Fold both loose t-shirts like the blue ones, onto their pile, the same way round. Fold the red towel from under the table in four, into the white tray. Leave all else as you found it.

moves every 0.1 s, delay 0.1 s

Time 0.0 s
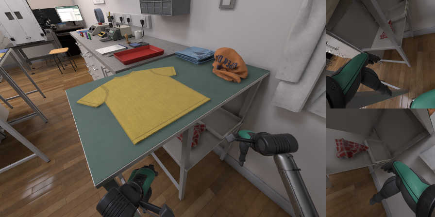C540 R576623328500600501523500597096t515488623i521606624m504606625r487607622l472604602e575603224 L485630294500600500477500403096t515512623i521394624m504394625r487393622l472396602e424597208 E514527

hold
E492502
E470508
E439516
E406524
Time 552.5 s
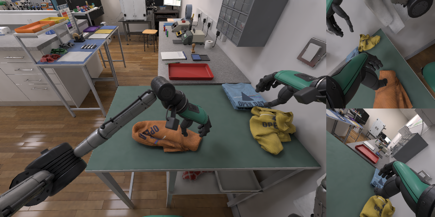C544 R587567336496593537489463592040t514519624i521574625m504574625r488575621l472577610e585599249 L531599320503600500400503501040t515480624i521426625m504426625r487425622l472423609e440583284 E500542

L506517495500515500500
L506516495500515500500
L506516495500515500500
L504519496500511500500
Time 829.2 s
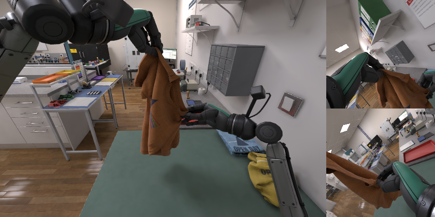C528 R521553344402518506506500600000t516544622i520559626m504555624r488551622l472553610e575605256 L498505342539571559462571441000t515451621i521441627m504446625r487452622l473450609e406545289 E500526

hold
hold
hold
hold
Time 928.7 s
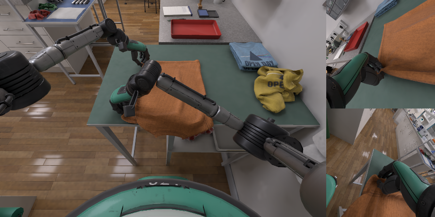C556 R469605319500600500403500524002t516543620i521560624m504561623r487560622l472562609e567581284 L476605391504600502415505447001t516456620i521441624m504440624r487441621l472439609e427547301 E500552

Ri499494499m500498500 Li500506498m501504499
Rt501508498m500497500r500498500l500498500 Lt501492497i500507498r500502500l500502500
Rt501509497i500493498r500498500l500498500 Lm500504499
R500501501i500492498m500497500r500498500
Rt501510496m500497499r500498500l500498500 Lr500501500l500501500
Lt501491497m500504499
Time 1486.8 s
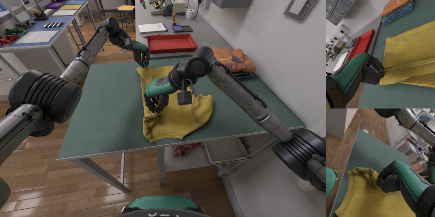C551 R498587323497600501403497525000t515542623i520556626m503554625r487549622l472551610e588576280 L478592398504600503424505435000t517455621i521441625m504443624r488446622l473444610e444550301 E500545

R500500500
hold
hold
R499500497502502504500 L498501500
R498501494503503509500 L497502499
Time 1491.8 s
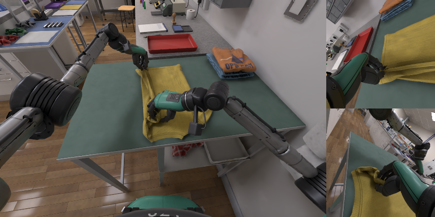C551 R501595321475596511411473537023t515527624i521566625m504566625r488567621l472568610e599584262 L476596398504600503424505435000t517455621i521441625m504443624r488446622l473444610e443551300 E500545

R514500505498503496500
R513499505498503496500
R512500505498503496500
R511498505498502496500t500497500i500503500m500503500r500502500l500503500
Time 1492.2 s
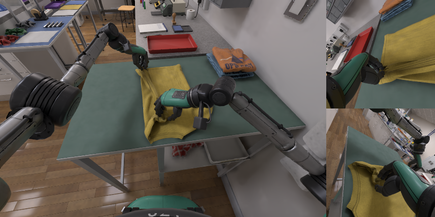C551 R506595323481598509412479542024t515527624i521566625m504566625r488567621l472569610e601582263 L476596398504600503424505435000t517455621i521441625m504443624r488446622l473444610e443551300 E500545

R506489504499501496500t500492500i500508500m500508500r500508500l500508500
R500478502499501496500
R497473501498500497500
R496473502498500497500
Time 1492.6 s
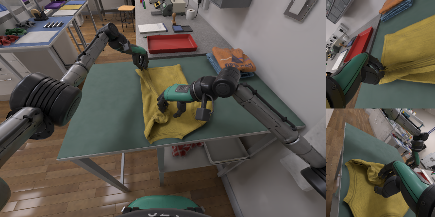C551 R509590324487599507412485544036t515521624i521573625m504573625r488573622l472575610e600579267 L476596398504600503424505435000t517455621i521441625m504443624r488446622l473444610e443551300 E500545

R496473503499500497500
R496475502499500498500
R498484501
hold
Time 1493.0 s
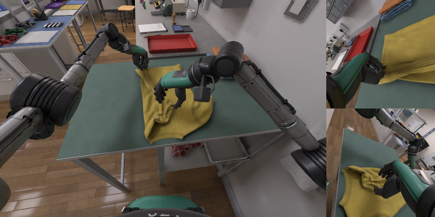C551 R508579325490599505411489544039t515520624i521574625m504574625r488575621l472577610e597575275 L476596398504600503424505435000t517455621i521441625m504443624r488446622l473444610e443551300 E500545

hold
hold
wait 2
R499500499
hold
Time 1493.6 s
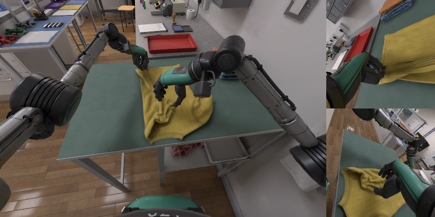C551 R508577325490599505411489544039t515520624i521574625m504574625r488575621l472577610e596575276 L476596398504600503424505435000t517455621i521441625m504443624r488446622l473444610e443551300 E500545

hold
hold
Re494506500
Re487513498
Re483515497
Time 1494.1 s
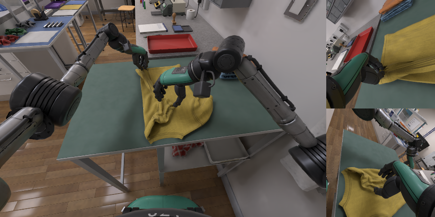C551 R508577325490599505411489544039t515520624i521574625m504574625r488575621l472577610e595576276 L476595398504600503424505435000t517455621i521441625m504443624r488446622l473444610e443551300 E500545

Re488510497
hold
R500500500
hold
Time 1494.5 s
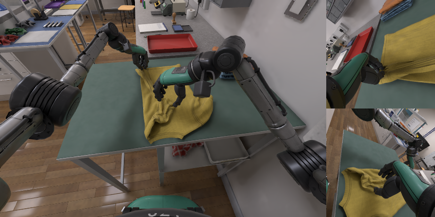C551 R508577325490599505411489544039t515520624i521574625m504574625r488575621l472577610e591580274 L476595398504600503424505435000t517455621i521441625m504443624r488446622l473444610e443551300 E500545

hold
R503507503500499498500t500507500i500496500m500495500r500495500l500496500
R507515507499498498500
R509518508499498498500i500496500m500495500r500495500
R509518509499498498500t500501500i500501500m500499500r500497500l500496500
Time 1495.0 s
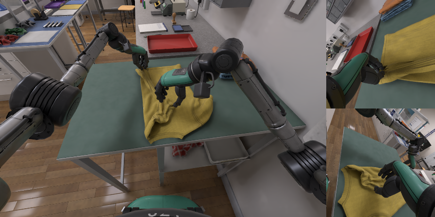C551 R510582327492600504410492543030t515525624i521571625m504570625r488571621l472573610e592580273 L476595398504600503424505435000t517455621i521441625m504443624r488446622l473444610e443551300 E500545

R508518508499497498500t501505499i500498500m500499500
R507518507499498498500t501500500m500499500l500498500
R505515505499499498500t500502500i500499500
R502512502t500506499i500498500m500498500
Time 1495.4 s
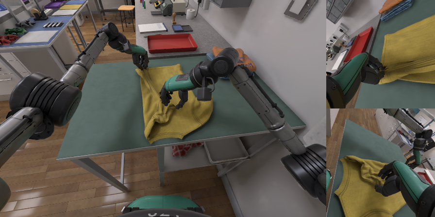C551 R513589330496600502409495540025t516528624i521569625m504568625r488568621l472570610e593581272 L476595398504600503424505435000t517455621i521441625m504443624r488446622l473444610e443551300 E500545

R500511500t500499500m500499500
R499511499
R500511500
R500510500
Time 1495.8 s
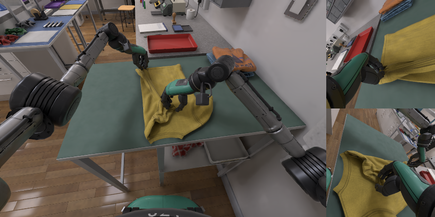C551 R513594330496600502408496540023t515529624i521567625m504567625r488568621l472570610e593582270 L476595398504600503424505435000t517455621i521441625m504443624r488446622l473444610e443551300 E500545

R500506500
R500502500
hold
Rm500501500
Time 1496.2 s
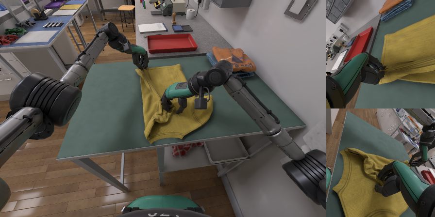C551 R513597331496600502408496540025t515527624i521567625m504567625r488568621l472570610e594583269 L476595398504600503424505435000t517455621i521441625m504443624r488446622l473444610e443551300 E500545

Rt500501500i500498500m500498500r500498500l500498500
Rt500504499m500499500r500494500l500494500
Rt501510498i500495499m500497500
Rt501514496i500493498m500496499r500495500l501496500
Rt501513496i500493498m500496499l501498500
Rt501511497i500494499m500496499r500498500l500498500
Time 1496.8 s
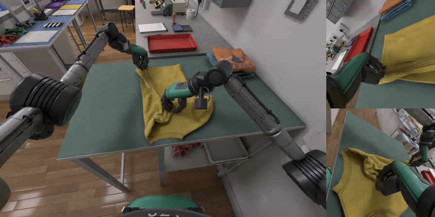C551 R513597331496600502408496540012t516536622i521562624m504564625r488562622l472564610e594583269 L476595398504600503424505435000t517455621i521441625m504443624r488446622l473444610e443551300 E500545

Rt500506498r500498500l500498500
Rt500501500m500498500r500498500l500497500
Rm500498500r500497500l500497500
Rt500499501
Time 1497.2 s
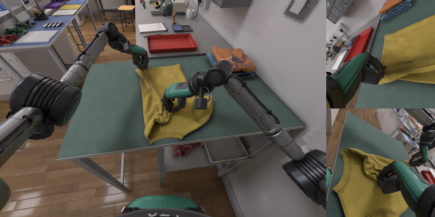C551 R513597331496600502408496540000t517545620i521557624m504560624r488559622l473561610e594583269 L476595398504600503424505435000t517455621i521441625m504443624r488446622l473444610e443551300 E500545

R499500500t500502500i500498500m500498500r500498500l500498500
Rt500508497i500495498m500497499
Rm500497499r500498500l500498500
R500499500t501508497i499494498m500497499
hold
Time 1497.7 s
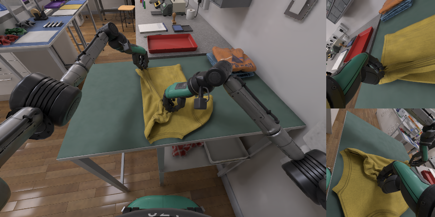C551 R513597331496600502408496540000t516547619i521556623m504556623r488556622l472558610e593583269 L476595398504600503424505435000t517455621i521441625m504443624r488446622l473444610e443551300 E500545

Rt502508497i499493498m500498500r500499500
R499500500i500492498m500498500r500498500l500499500
Rt502508497m500498500l500498500
Rt502509497i500491497m500498500r500498500
Rm500497499l500498500
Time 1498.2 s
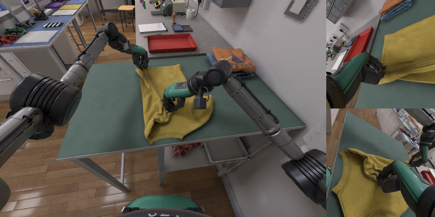C551 R513597331496600502408496540000t516548620i521556624m504554623r488554622l472556610e593583270 L476595398504600503424505435000t517455621i521441625m504443624r488446622l473444610e443551300 E500545

Rt502510496i499490496r500498500
Rm500497499l500498500
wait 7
R500495500
R500490499
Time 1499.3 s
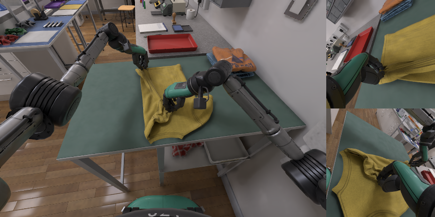C551 R513597331496600502408496540000t515548620i521556624m504553623r488552622l472554610e593583269 L476595398504600503424505435000t517455621i521441625m504443624r488446622l473444610e443551300 E500545

R499488499
R499488499
R499488499
R500489499t500494504i500498501m500498502r500495500l500495500
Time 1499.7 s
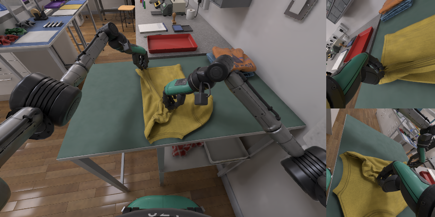C551 R512592330496600502408496540000t515548620i521556624m504553623r488552622l472554610e593582271 L476595398504600503424505435000t517455621i521441625m504443624r488446622l473444610e443551300 E500545

R500493499r500499500l500498500
Rt500496503i500496500l501500499
Rt500499500i500497499
Rt501509496i499493497m500496498l500502500
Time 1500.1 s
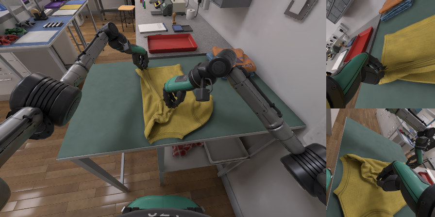C551 R512589330496600502408496540000t515543624i521555626m504551626r488550622l472551609e593581272 L476595398504600503424505435000t517455621i521441625m504443624r488446622l473444610e443551300 E500545

Rt502515494i499491496m501495497
Rt501505499i500496499m500498499
Rt501501500i500498500m500499500
R498500500501500503500t500498500i500500499m500502500r500502500l500502500
R495500500502500506500t500498500i500499500
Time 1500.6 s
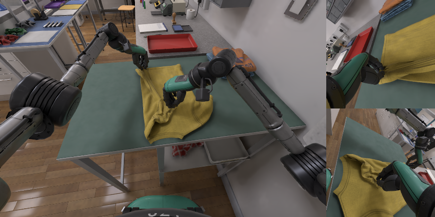C551 R512589330496600502408495540000t515544624i521554626m504550625r488551622l472553609e593581272 L476595398504600503424505435000t517455621i521441625m504443624r488446622l473444610e443551300 E500545

R495501500502500504500t500492501i500505500m500507501r500508500l500507500
R496501501t500494501i500503500m500504500r500504500l500503500
R497502500t500491501i500506500m500508501r500508500l500506500
R498503500t500489500i500509500m500511500r500508500l499510500
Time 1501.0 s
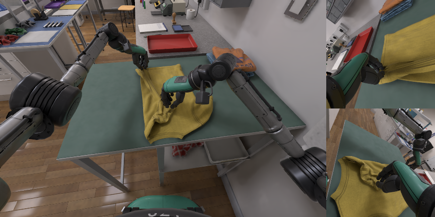C551 R510590331491599504409490540003t515538624i521557625m504555625r488557622l472558609e592582271 L476595398504600503424505435000t517455621i521441625m504443624r488446622l473444610e443551300 E500545

R500506500t500485500i500514500m500511500r500514500l498515500
R501508500t500486500i500514500m500515500r500510500l501512500
R501510499t500490500r500510500l501510500
R500510499r500506500
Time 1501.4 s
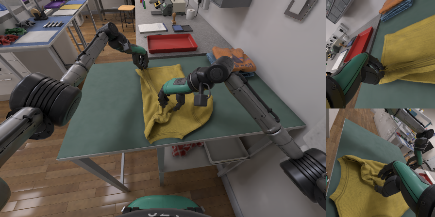C551 R510592331491599504409490540031t515523625i521571625m504569625r488570622l471572609e592583270 L476595398504600503424505435000t517455621i521441625m504443624r488446622l473444610e443551300 E500545

R499509500
R500509500
R500506500
R500502500
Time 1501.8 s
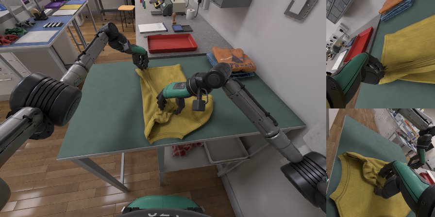C551 R510596331491599504409490540042t515518624i521575625m504575626r488575622l472578610e593584268 L476595398504600503424505435000t517455621i521441625m504443624r488446622l473444610e443551300 E500545

hold
hold
Rt500502500i500499500m500499500r500496500l500497500
Rt500507499i500497499m500498499r500494500l500494500
Rt501511498i500495499m500497499
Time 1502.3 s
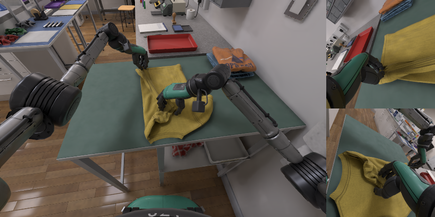C551 R510597331491600504409490540041t515519624i521575625m504575626r488573622l472576610e593584268 L476595398504600503424505435000t517455621i521441625m504443624r488446622l473444610e443551300 E500545

Rt501511498i500495499m500497499r500497500
Rt501511498i500494500m500496500r500498500l500498500
R500500500t501511497i500494499m500496499r500498500l500498500
Rt501513497i500492499m500494499r500497500l500497500
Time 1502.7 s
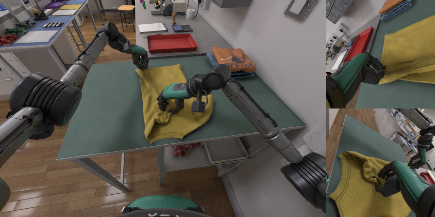C551 R510597331491599504409490540019t516534622i521567624m504570625r488568622l472571610e593584268 L476595398504600503424505435000t517455621i521441625m504443624r488446622l473444610e443551300 E500545

Rt500508498r500496500l500496500
Rt500508498i499494499m500495500l500496500
Rt500504499m500496500r500496500l500496500
R500500499t500505499i500495499m500496500r500497500l500496500
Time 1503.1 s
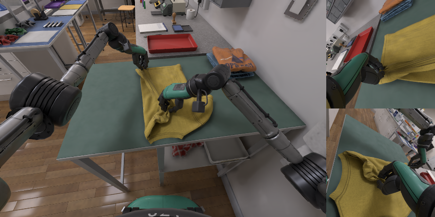C551 R510597331491599504409490540005t516543619i521560623m504565624r488565622l472567610e593584268 L476595398504600503424505435000t517455621i521441625m504443624r488446622l473444610e443551300 E500545

Rm500496499r500496500l500496500
R500500500t501507498i500494499m500496499
Rr500497500l500498500
R500500500t501508497i500493498m500496499l500498500
Rt501509497i500492498r500498500l500498500
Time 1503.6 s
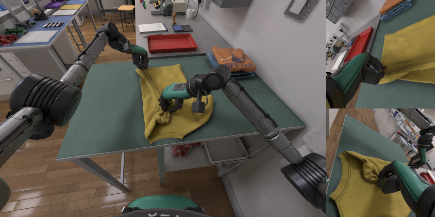C551 R510597331491599504409490540001t517544620i521560624m504561623r488560622l472562610e593584268 L476595398504600503424505435000t517455621i521441625m504443624r488446622l473444610e443551300 E500545

Rm500496500r500498500l500498500
Rt501510496i499491497r500498500l500498500
Ri499490497m501496499r500498500l500498500
R500501500t501511496m501496499r500498500
Rl500499500
Rt501512495i500490496m500495498r500498500l500499500
Ri500489496m500495498l500498500
hold
Rt500512495
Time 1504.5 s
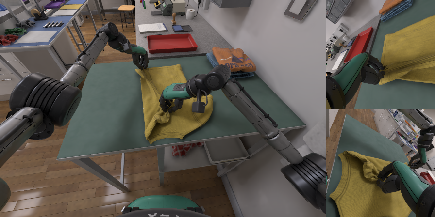C551 R510597331491599504409490540000t517544621i521559625m504558624r488555622l472557610e593584268 L476595398504600503424505435000t517455621i521441625m504443624r488446622l473444610e443551300 E500545

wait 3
R499494498
R498489497
R497486497r500499500
R496486497t500513495
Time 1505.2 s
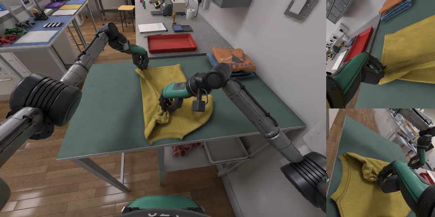C551 R509595330491599504409490540000t517544621i522559625m504558624r488555622l472556610e593584268 L476595398504600503424505435000t517455621i521441625m504443624r488446622l473444610e443551300 E500545

R496485497
R497485497i499488496
R497486497m500495499l500499500
R498487497r500499500
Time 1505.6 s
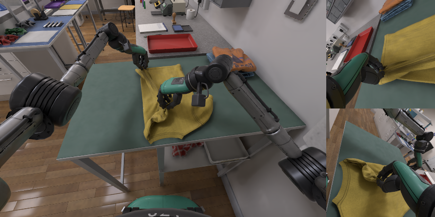C551 R508589329491599504409490540000t517545622i522559625m504558624r488554622l472556610e592582271 L476595398504600503424505435000t517455621i521441625m504443624r488446622l473444610e443551300 E500545

R499492498t501514494i499487496
Rm500495498l501499500
Rr500499500
Ri499487495m500495498r500498500l500499500
Rt501515493
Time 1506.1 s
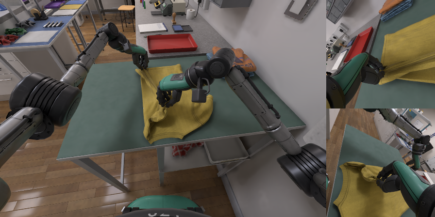C551 R507586328491599504409490540000t517544622i522559626m504556625r488553622l473555610e591582273 L476595398504600503424505435000t517455621i521441625m504443624r488446622l473444610e443551300 E500545

hold
R496495497 L499497499
R490489494500499500500 L496493499
R486485493i498487495 L494491499
R485485492500498499500 L494491498
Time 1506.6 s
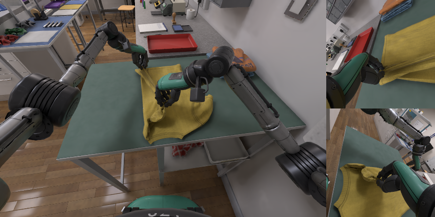C551 R505583327491599504409490539000t517544622i522558625m504556624r488552622l472554610e589581274 L475594398504600504424505435000t517455621i521441625m504443624r488446622l473444610e442552300 E500545

R485485492 L495491498
R486484492499499500500 L495491498
R485486493499498500500 L494492499
R482490494500497499500 L492495499
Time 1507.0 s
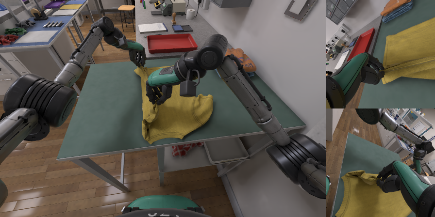C551 R499577324492600503408491537000t517544622i521559625m504556624r488552622l472554610e585579279 L473590397504600504424506435000t517455621i521441625m504443624r488446622l473444610e439552300 E500545

R481492494500497499500 L492496499
R481492494500496500500 L492496498
R481493494500496500500 L492496498
R481493494500497500500 L492496498
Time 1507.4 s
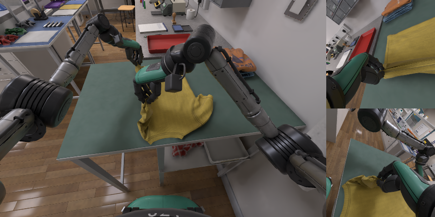C551 R491573321492600503406492532000t517544622i521559625m504556624r488552622l472554610e578577284 L470588396504600503424505435000t517455621i521441625m504443624r488446622l473444610e437552299 E500545

R480492494499497499500 L493496499
R481492494499497499500 L493496499
R481496494500497500500 L492498499
R481502495e494492507 L492501498
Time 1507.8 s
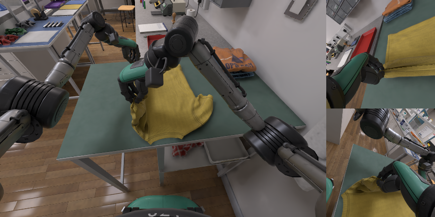C551 R482570319494600502404493528000t517544622i521559625m504556624r488552622l472554610e571574288 L466587396504600503424506435000t517455621i521441625m504443624r488446622l473444610e435552299 E500545

R480505496e499488508 L492502498
R481506496e499488508 L492503499
R481506496e495492506 L492504499
R481506496e490497504 L492504498
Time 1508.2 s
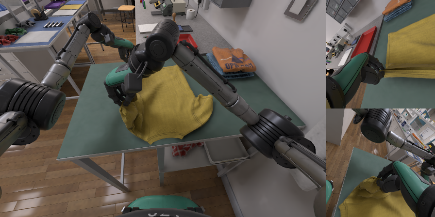C551 R474572317494600502404493527000t517544622i521559625m504556624r488552622l472554610e569570291 L463587395504600504424506435000t517455621i521441625m504443624r488446622l473444610e433553298 E500545

R480506496 L492503498
R480506496 L492503499
R482508496 L493503499
R485511497 L495504499
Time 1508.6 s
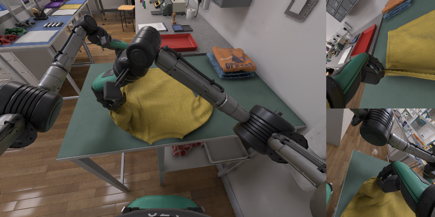C551 R465574315494600501404493527000t517544622i521559625m504556624r488552622l472554610e563569293 L459589394504600503424505435000t517455621i521441625m504443624r488446622l473444610e431554297 E500545

R486514497 L495505499
R486515498 L495505499
R486515498 L495506499
R486515498 L495505500
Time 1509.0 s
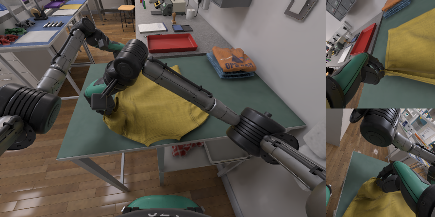C551 R458581315494600502404493527000t517544622i521559625m504555624r488552622l472554610e558571291 L457591394504600503424505435000t517455621i521441625m504443624r488446622l473444610e430556296 E500545

R490511498 L496504500
R495505499 L498501500
hold
hold
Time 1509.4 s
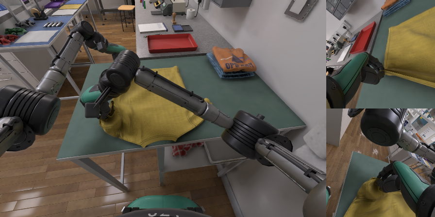C551 R455585314493600502404493527000t517544622i521559625m504555624r488552622l472554610e557572291 L455593394504600503424506435000t517455621i521441625m504443624r488446622l473444610e430556296 E500545

hold
hold
hold
R504496499500501500500 L501498500
R509492500500502500500 L503496500
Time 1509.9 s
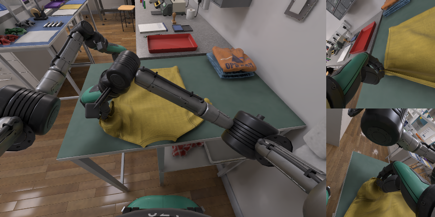C551 R455584314493600502404493527000t517544622i521559625m504555624r488552622l472554610e557572291 L455593394504600503424505435000t517455621i521441625m504443624r488446622l473444610e430556296 E500545

R511490501500502500500 L504496500
R511490501500502500500 L503496500
R510490501500503500500 L503496500
R510490501 L503496501
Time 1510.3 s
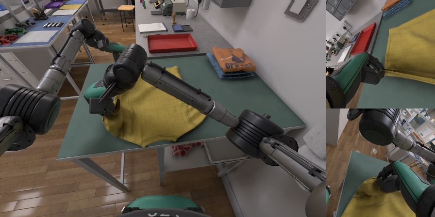C551 R459581315493600502405493530000t517544622i521559625m504555624r488552622l472554610e559572291 L456591394504600503424505435000t517455621i521441625m504443624r488446622l473444610e430555297 E500545

R510491501500502500500 L503496501
R511491502500503500500 L503496500
R512493502500503500500 L504497500
R513495501500503500500 L505497501
